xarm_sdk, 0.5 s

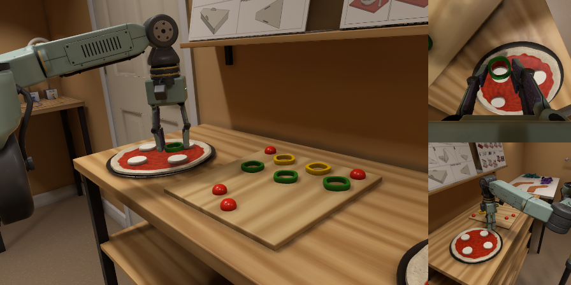R 537 375 74, 0 -1 -100, -91 42 0, 47. Base. Camera 344 -388 300, 35 89 -29, 92 -38 -8
arm.set_servo_cartesian([537.5, 375.4, 73.8, -179.9, -0.4, -114.9])
arm.set_gripper_position(331)
base.move(0.0, 0.0, 0.0)

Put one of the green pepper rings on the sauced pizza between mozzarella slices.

arm.set_servo_cartesian([481.9, 489.8, 70.5, -180.2, -0.1, -114.9])
arm.set_gripper_position(310)
base.move(-0.1, 0.0, 0.0)
